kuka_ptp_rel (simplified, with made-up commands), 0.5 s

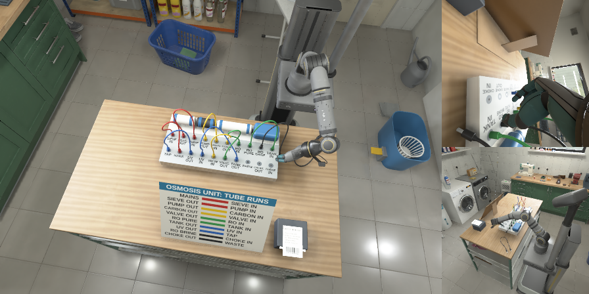R joints 12 40 27 80 -70 85 82, 537 -90 122, -34 -37 -87, 54 -83 14, 18, tips 12 18 104, 13 61 105, 6 36 62. Torso joints 564. Base. Camera 1065 -303 1191, -45 -4 -89, -14 99 2

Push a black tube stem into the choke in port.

PTP_REL {A1 1.90, A2 -16.83, A3 3.21, A4 35.30, A5 -21.51, A6 -20.01, A7 21.94}
GRIP(17.8)
